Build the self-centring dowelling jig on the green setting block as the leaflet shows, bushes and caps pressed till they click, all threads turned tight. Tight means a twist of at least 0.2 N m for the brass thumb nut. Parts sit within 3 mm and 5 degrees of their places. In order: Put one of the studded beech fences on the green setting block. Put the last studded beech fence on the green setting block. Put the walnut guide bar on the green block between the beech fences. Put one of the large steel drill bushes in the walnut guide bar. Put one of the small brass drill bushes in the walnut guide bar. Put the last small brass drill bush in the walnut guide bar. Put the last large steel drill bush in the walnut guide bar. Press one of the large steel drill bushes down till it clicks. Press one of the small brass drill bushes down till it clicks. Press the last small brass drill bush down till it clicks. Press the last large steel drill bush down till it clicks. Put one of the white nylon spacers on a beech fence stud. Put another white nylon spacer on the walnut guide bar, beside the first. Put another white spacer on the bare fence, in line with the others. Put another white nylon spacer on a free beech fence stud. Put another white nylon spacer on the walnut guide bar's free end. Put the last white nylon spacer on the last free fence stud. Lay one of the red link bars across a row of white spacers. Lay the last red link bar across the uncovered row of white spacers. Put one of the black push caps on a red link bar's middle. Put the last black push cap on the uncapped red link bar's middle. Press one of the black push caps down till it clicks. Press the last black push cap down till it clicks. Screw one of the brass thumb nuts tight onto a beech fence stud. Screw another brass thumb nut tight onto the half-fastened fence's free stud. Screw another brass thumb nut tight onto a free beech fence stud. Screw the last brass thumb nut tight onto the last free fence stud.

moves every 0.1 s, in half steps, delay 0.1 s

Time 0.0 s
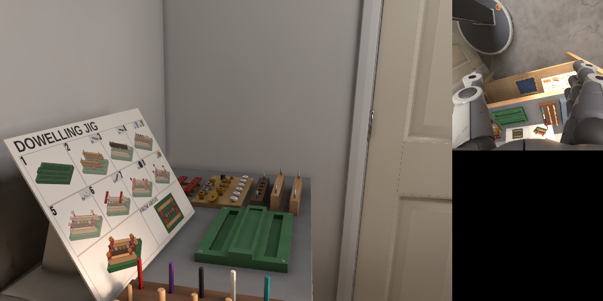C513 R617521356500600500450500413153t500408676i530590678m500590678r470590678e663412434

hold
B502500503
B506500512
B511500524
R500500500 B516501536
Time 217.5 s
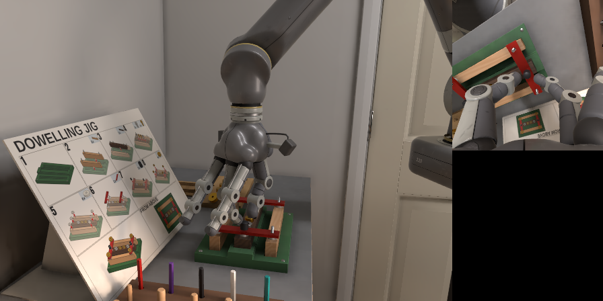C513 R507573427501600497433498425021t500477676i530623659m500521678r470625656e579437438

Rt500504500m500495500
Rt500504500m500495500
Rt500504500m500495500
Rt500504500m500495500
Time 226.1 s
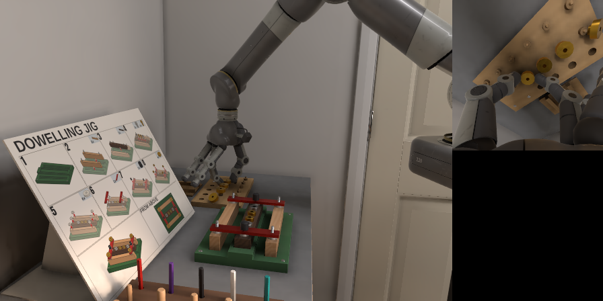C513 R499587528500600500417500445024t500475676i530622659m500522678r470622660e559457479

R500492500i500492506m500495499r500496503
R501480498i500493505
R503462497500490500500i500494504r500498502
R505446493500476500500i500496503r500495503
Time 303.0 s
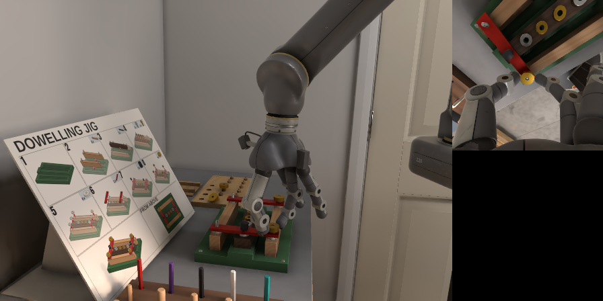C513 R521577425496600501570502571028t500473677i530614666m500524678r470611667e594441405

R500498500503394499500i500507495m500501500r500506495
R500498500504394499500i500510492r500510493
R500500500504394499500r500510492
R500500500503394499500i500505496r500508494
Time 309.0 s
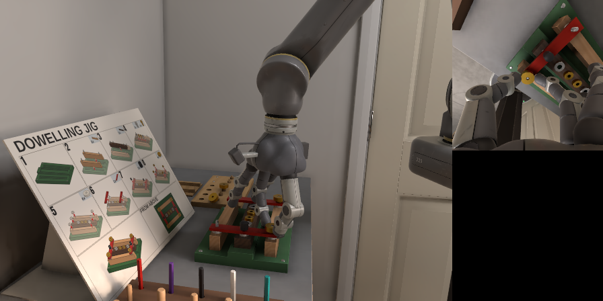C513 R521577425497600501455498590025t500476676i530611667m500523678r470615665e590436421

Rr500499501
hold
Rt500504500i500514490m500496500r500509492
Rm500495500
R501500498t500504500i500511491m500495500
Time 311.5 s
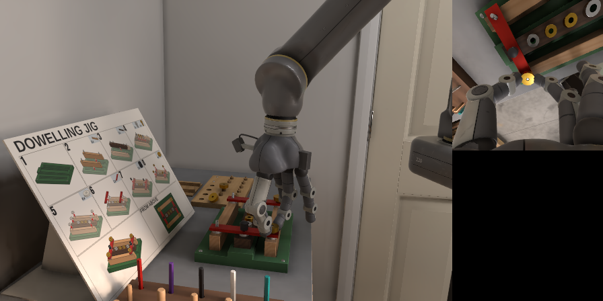C513 R521578425497600501567501575019t500478675i530595676m500520678r470595676e593441406

R499498502498502499500
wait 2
Rt500517493m500474488
Rt500506498m500491497
Rt500499500m500501500
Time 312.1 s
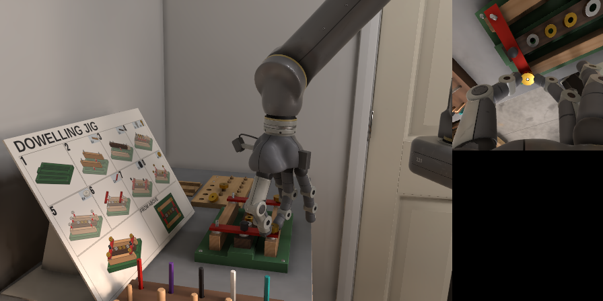C513 R521578425497600501567502574019t500478675i530595676m500520678r470594676e593441406

Rt500498500m500502500
Rt500497500m500503500
Rt500496500m500503500
Rt500495500i500514493m500504500r500514493
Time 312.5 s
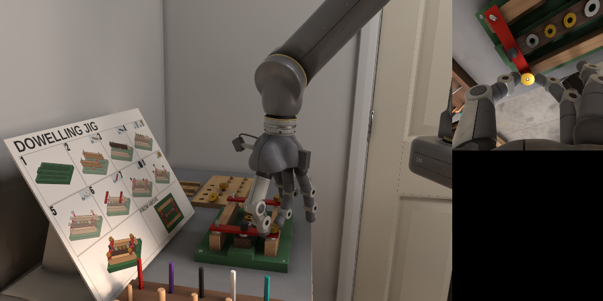C513 R521578425497600501567502574026t500474676i530595676m500524678r470594676e593441406

Ri500520489r500520489
Ri500522486r500522486
Ri500515489r500516489
Ri500511492m500501500r500511491
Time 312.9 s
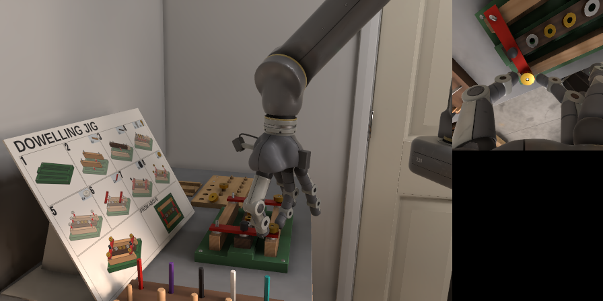C513 R521578425497600501567502574033t500471676i530615664m500527678r470615665e593441406

R500490500i500507495r500507494
R501478504500498500500
R496472524500488500500
R487474548500476500500
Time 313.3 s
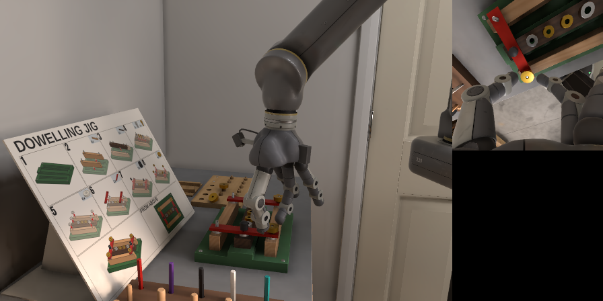C513 R521574427497600501564502577034t500470676i530623658m500527678r470624658e594439408

R480484576500460500500i500501498
R474492597501446498500
R473496605501436498500i500503497
R473498605500428500500
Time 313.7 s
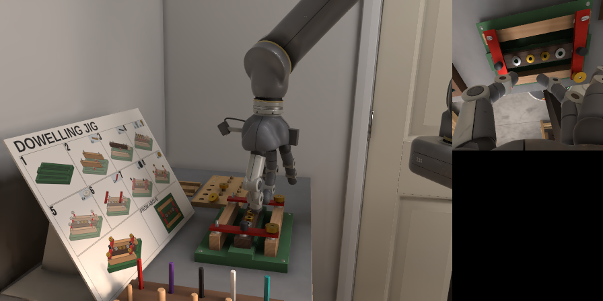C513 R516571444497600500536501593034t500470676i530620661m500527678r470624657e589437418

R473498605500422500500
R474500603501418498500
R473500601501416498500i500504496
R473500599502414501500
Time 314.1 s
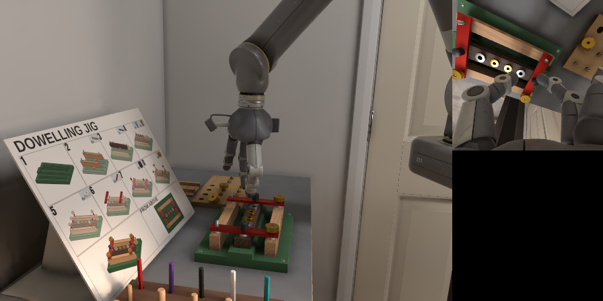C513 R510571467499600498476501597034t500470676i530622659m500527678r470624657e580437434

R475500601502416501500
R475498601502416501500i500503497
R474500603502418501500
R474500603502420501500i500503497
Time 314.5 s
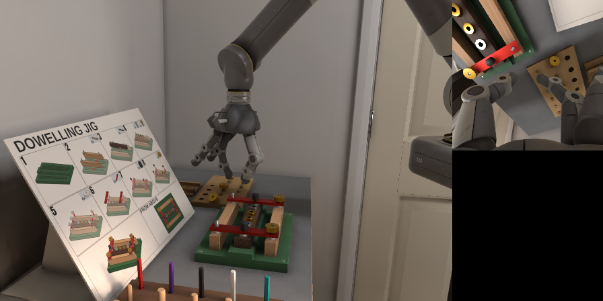C513 R503571492500600499417500556034t500470676i530621660m500527678r470624657e571441454

R475504601502428501500
R475510595500436500500
R478524579500448500500
R485538560501462503500i500503497
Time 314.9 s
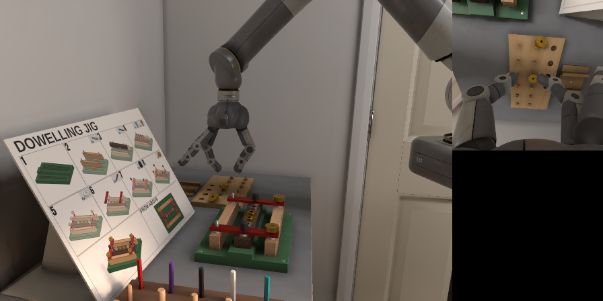C513 R498573511501600499401501514034t500470676i530621660m500527678r470624657e567446466

R492540535501474503500
R497534516502482501500
R499522504502490501500i500503497
R500510500
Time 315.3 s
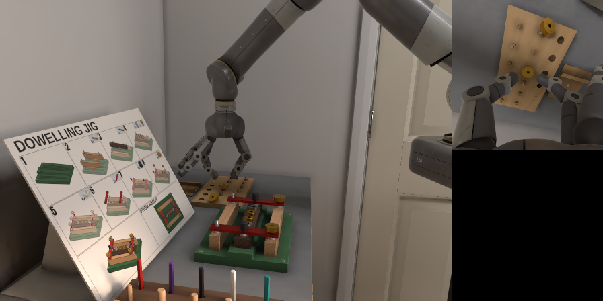C513 R497581518501600500400501494034t500470676i530620661m500527678r470624657e562452474

Ri500503497
Ri500503497
Ri500503497
R500504500i500507494
R500510500
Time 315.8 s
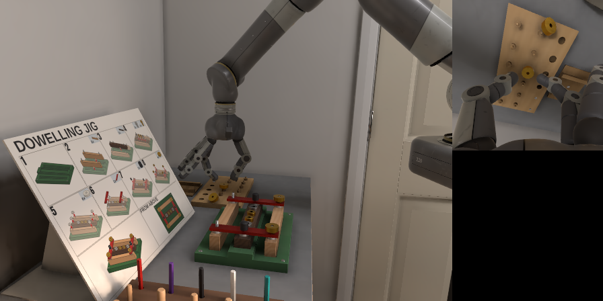C513 R497582518500600500400500494034t500470676i530617663m500527678r470624657e562453474

R500516500i500508493
R500522500i500503497
R501520498
R501516498
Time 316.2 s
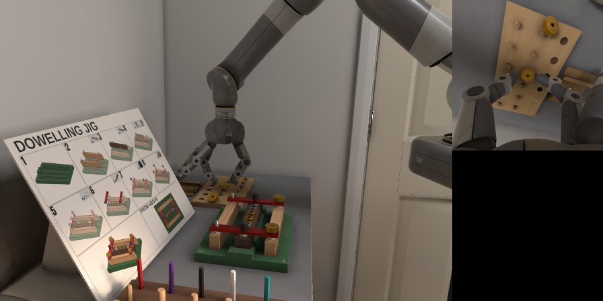C513 R497585518500600500400500494034t500470676i530625657m500527678r470624657e561454475

R500510500
hold
hold
Rt500501500m500498500
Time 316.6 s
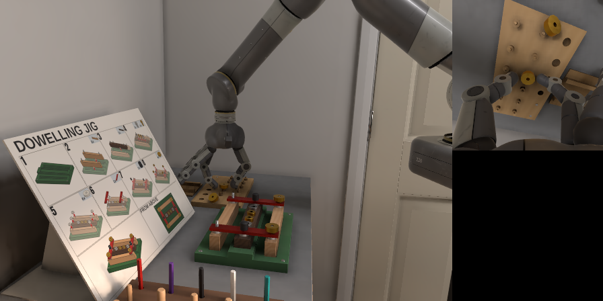C513 R497588518500600500400500494034t500470676i530625657m500527678r470624657e560455475

Rt500505500m500495500
hold
Rt500505500m500495500
Rt500501500m500499500
Rt500503499i500497503m500495498r500497503
Ri500493506r500494505
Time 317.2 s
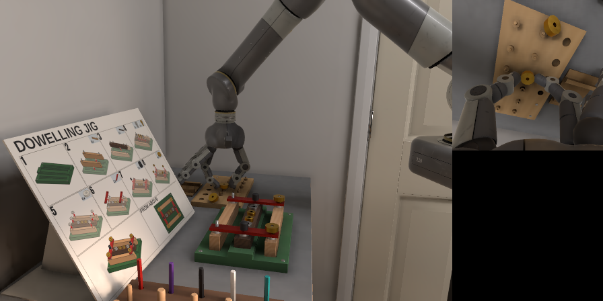C513 R497588518500600500400500494024t500475676i530625657m500522678r470624657e560455475

R500494500m500495499r500493506
R500484500i500495504r500492506
R501468498500486500500i500495504r500493505
R502454494500466500500i500495504r500494504
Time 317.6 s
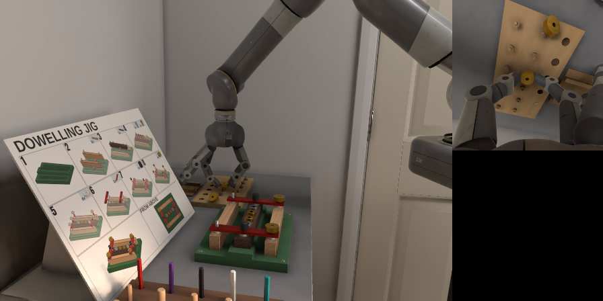C513 R497586518500600500400500494023t500476675i530618662m500521678r470617663e560454475

R502444488499446502500
R504442478499430502500
R505448468500422500500
R505458457498416499500e530474494
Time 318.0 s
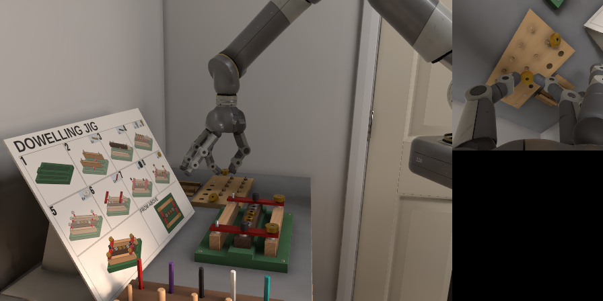C513 R497575515499600500410499456022t500476675i530614666m500521678r470612667e567447476

R505472451498414499500
R507484445500412500500
R507492445500412500500
R507496445499414497500
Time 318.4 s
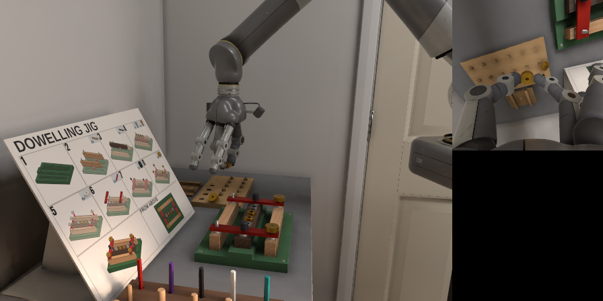C513 R499568505499600499456499410022t500476675i530613666m500521678r470612667e574442474

R507498445499414497500
R507500443498412499500
R508500441498412499500
R507500439499414497500
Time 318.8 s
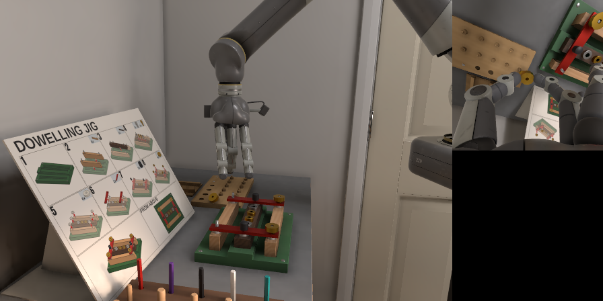C513 R500567492501600499523498403022t500476675i530613666m500521678r470612667e577440475

R506500434499418497500
R510500431498424499500
R507498443498444499500
R505500462498466499500
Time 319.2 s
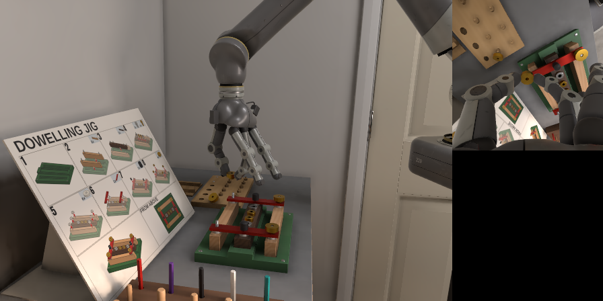C513 R502567478503600499577497436022t500476675i530613666m500521678r470612667e579438474

R503502480498484499500
hold
hold
hold
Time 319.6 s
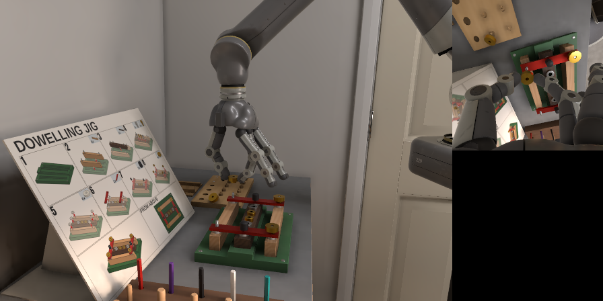C513 R503567472503600499586497449022t500476675i530613666m500521678r470612667e579438473

R500506500
R500514500
R498524499
R498530499
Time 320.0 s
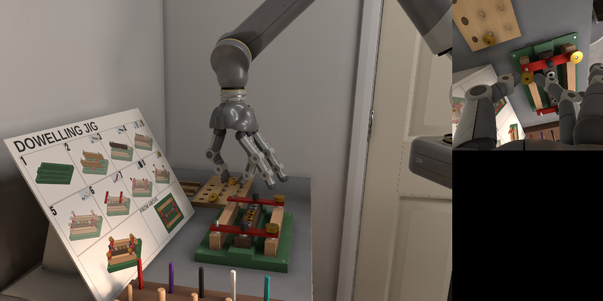C513 R503570472503600499586497449022t500476675i530613666m500521678r470612667e578439473

R500526500502500501500
R502520501
R503516499
R500514500
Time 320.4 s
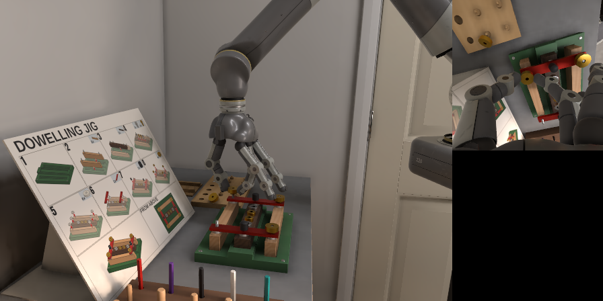C513 R503575472503600500586497449022t500476675i530613666m500521678r470612667e575441474

hold
hold
hold
hold
R500500500500510500500
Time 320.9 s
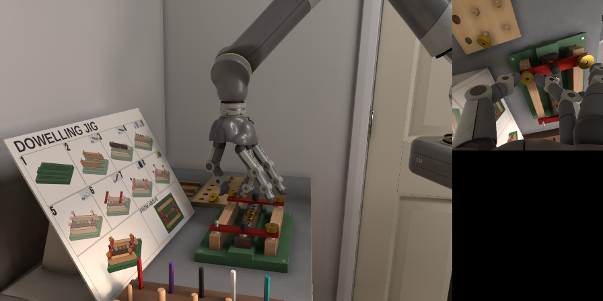C513 R503577472503600500586497449022t500476675i530613666m500521678r470612667e574442474

R500500500500528500500
R500500500503562499500
R500500500503594499500
R500500500504606499500
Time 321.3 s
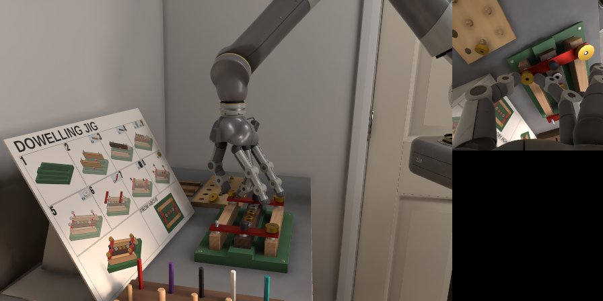C513 R503577472503600499563497422022t500476675i530613666m500521678r470612667e574441470

R500500500504606499500
R500500500504608499500
R500500500504608499500
R500500500504608499500
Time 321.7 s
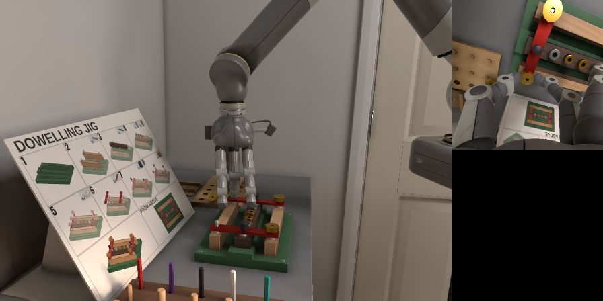C513 R503577472503600499495500400022t500476675i530613666m500521678r470612667e573441465

R500500500504608499500e494500462
R502500501504608499500
R502500501503608499500
R502500501503608499500
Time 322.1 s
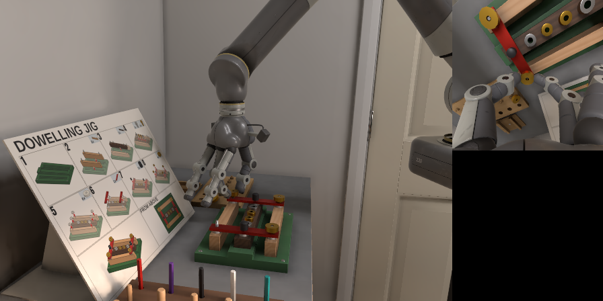C513 R503577472503600500422502437022t500476675i530613666m500521678r470612667e572441457

R500500500504608499500
R500500500504606499500
R502502501504606499500
R500502500504608499500e493510455
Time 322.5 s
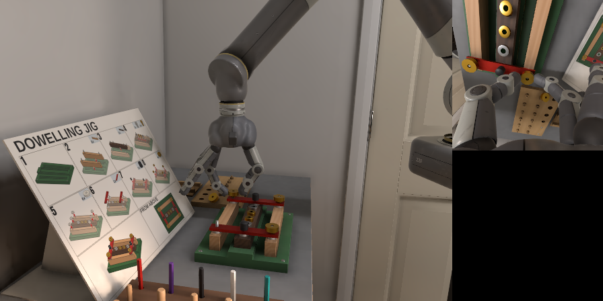C513 R503576472503600499401503515022t500476675i530613666m500521678r470612667e570442450

R501500498504608499500
R501500498504608499500
R502500501503608499500
R500500500503608499500
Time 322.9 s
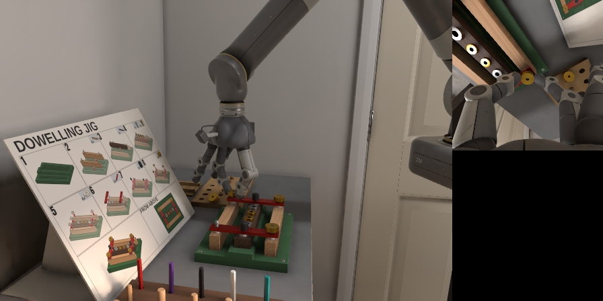C513 R503577472503600500445502584023t500476675i530613666m500521678r470612667e569444440

R501500498504608499500
R501500498504606499500
R501502498504606499500
R500500500504608499500t500502500m500495498r500499501e490530445
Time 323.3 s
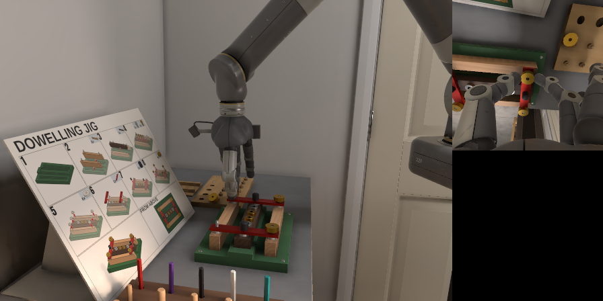C513 R503577472503600499526500597023t500476675i530613666m500522678r470612667e567448431

R500500500504608499500
R500502500504606499500
R500500500504606499500
R501500498504608499500
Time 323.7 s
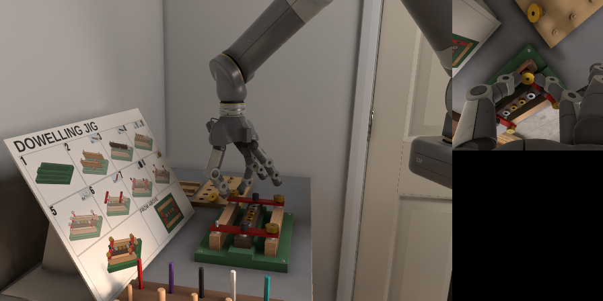C513 R503577472503600499589497546022t500476675i530613666m500521678r470611668e565455419

R501500498504600499500
R500500500502560501500
R500500500500520500500
R500500500
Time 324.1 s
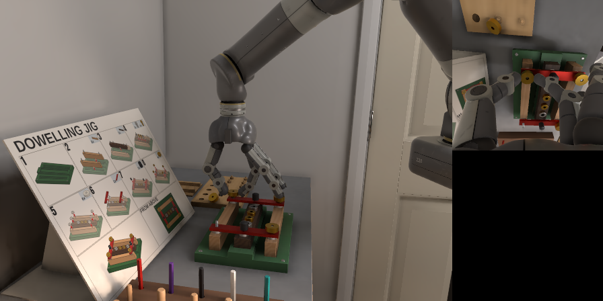C513 R503576472503600500598497479023t500476676i530613666m500521678r470611668e563463410

hold
Rm500497499
R500500500500494500500t500501500m500499500
R500500500500482500500t500499500m500501500
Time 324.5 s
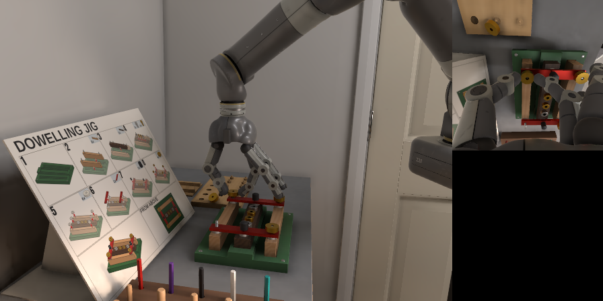C513 R503576472503600500598497478023t500476676i530613666m500521678r470611668e563463410

R500502500498444499500t500497500m500502500
R500502500496406501500t500496500m500503500
R499498502496392501500
R502498501496390501500
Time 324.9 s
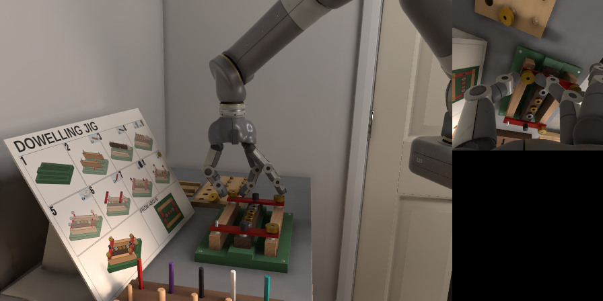C513 R503577472503600499598497520027t500473676i530613666m500523678r470611668e564458415

R500500500496390501500i500503498m500501500r500504497
R500500500497390501500i500507494m500501500r500509494
R500498500497390501500i500508493m500501500r500511492
R502498501496390501500i500505496r500509493
